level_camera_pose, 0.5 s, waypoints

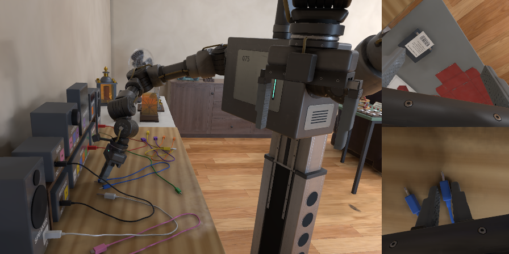R -299 516 965, -39 90 -18, -42 0 91, 18. L 171 120 412, 0 100 0, 77 0 -64, 110. Base. Camera 534, 2 29 96, 100 -6 0
R425629491461590482458500591018 L543530353500600500577500436110 B500500500

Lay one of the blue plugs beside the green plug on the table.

R425630491461590482458500591000
